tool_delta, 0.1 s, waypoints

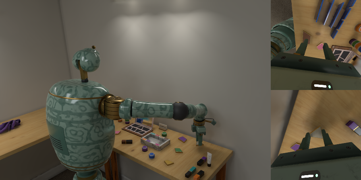R 341 788 1297, 0 100 0, 4 0 -100, 40. L -262 738 1573, 0 100 0, 74 0 67, 53. Base. Camera 837, -2 31 95, 100 7 0

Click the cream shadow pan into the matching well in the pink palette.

R393399471501503527460 L493485509500500382500 B500500500
